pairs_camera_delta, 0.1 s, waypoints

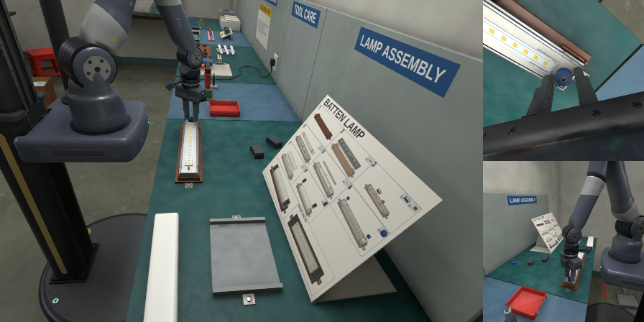R -191 -168 1048, -8 82 57, -85 -36 39, 32. Base. Camera 527, 9 -82 -57

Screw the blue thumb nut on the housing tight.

position x=+0 y=+0 z=+0 rotation rx=-0.1 ry=-0.4 rz=-0.5 grip=-1 | base forward=+0 left=+0 turn_left=+0.0
